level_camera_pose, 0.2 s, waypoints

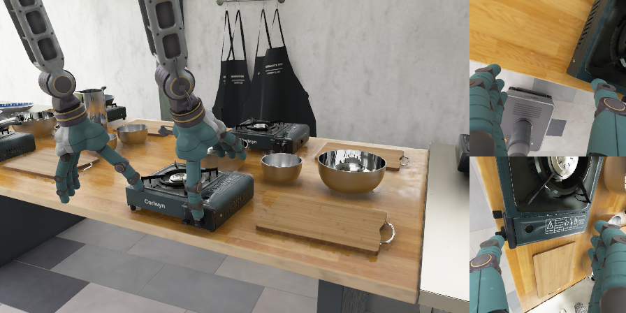R -67 441 1054, 22 89 39, 40 -45 80, 202, tips 0 -119 232, 37 117 235, 0 116 235, -37 116 235. L -426 488 1125, 16 97 19, 98 -13 -16, 202, tips 0 119 232, 37 -117 234, 0 -117 234, -37 -117 234. Camera 1337, -1 33 94, 100 2 0
R483610514522589539540455580202t500500500i500500500m500500500r500500500 L393622531516597519598487484202t500500500i500500500m500500500r500500500

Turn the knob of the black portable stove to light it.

R479613516523588541542453577202t500500499 L392625531508598519598495483193t500490504
